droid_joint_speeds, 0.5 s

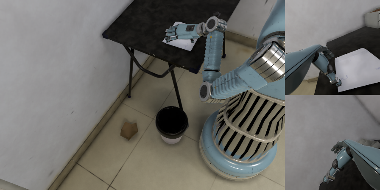R joints -12 56 6 114 50 8 80, 520 -319 990, 49 86 -11, 85 -45 28, 108, tips 16 23 126, 25 155 127, 7 155 127, -11 156 122, -28 156 103. L joints 31 6 -47 115 -21 -96 69, 490 -70 821, 7 -23 -97, -98 -21 -3, 104, tips 16 -29 127, 25 -149 128, 6 -150 128, -11 -148 122, -28 -150 107. Torso joints 336. Camera 106 760 1728, 35 -41 -84, -84 -53 -9

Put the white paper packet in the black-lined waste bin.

[0.00, 0.00, 0.00, 0.00, 0.00, 0.00, 0.00, 0.00, 0.000, 0.000, 0.000, 0.000, 0.000, 0.000, 0.000, 0.000, 0.000, 0.000, 0.000, 0.000, 0.000, 0.000, 0.000, 0.23, -0.09, -0.10, -0.47, 0.11, 0.06, -0.26, 0.13, 0.000, -0.009, 0.001, 0.000, 0.004, 0.001, 0.000, 0.002, 0.002, 0.000, 0.005, 0.000, 0.000, 0.004, 0.000, 0.000]
